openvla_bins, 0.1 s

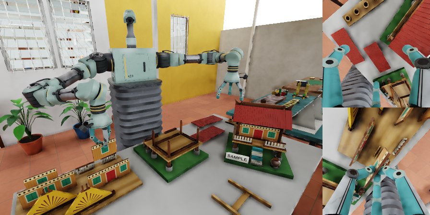R -252 158 695, 3 95 32, -65 -23 73, 2, tips 0 -11 147, 6 6 144, -6 6 145. L 428 -72 990, 2 94 33, 61 25 -76, 134, tips 0 75 147, 65 -38 147, -65 -37 147. Base. Camera 530, -2 -94 -33

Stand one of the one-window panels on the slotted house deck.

141 115 129 127 117 124 0 128 128 128 128 128 128 128 128 128 128 128 128 128 128 128 241 128 128 128 128 128 128 128 128 128 128 128 128
